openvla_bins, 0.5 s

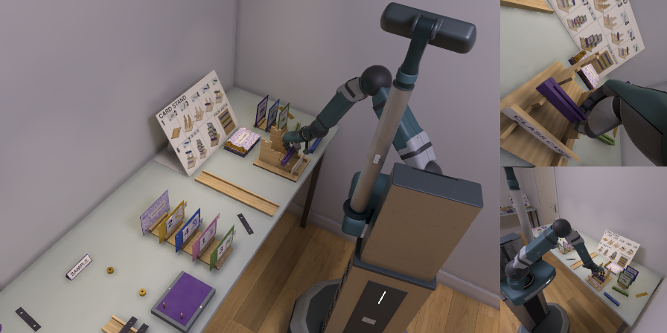R 181 -73 1846, 7 55 83, -84 -42 34, 13, tips 14 31 124, 20 58 125, 4 60 125. Base. Camera 1279, 7 -72 -69

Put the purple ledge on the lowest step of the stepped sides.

128 130 129 128 128 128 0 128 128 128 128 128 128 128 128 128 128 128 128
